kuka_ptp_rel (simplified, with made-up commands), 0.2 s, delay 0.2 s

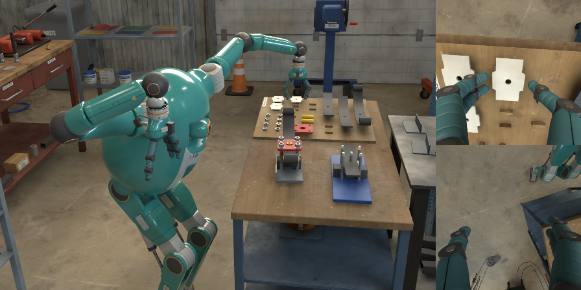R joints 127 133 -70 122 119 -113 -67, 269 -459 232, 0 0 -100, 0 100 0, 126, tips 0 -75 146, 12 74 147, -12 74 147. L joints 114 118 -116 61 -63 76 -24, 295 757 41, -3 0 -100, 96 27 -3, 66, tips 0 42 145, 12 -41 146, -12 -41 146. Torso joints 381. Base. Camera 996 -1586 886, -40 82 -41, 91 42 -4

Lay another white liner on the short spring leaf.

L: PTP_REL {A1 -0.07, A2 -0.03, A3 -0.16, A4 0.01, A5 0.15, A6 -0.18, A7 -0.06}
L: GRIP(66.7)
